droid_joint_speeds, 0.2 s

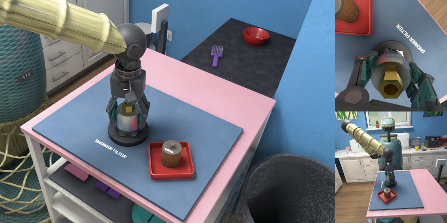R joints 143 20 46 111 135 61 124, 638 -11 933, 0 1 -100, -91 -42 0, 69. Torso joints 442. Camera 1024 -531 1531, -34 67 -66, 85 52 8

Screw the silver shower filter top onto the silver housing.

[0.28, -0.30, -0.40, -0.02, 0.49, -0.25, 1.68, 0.47, 0.000]
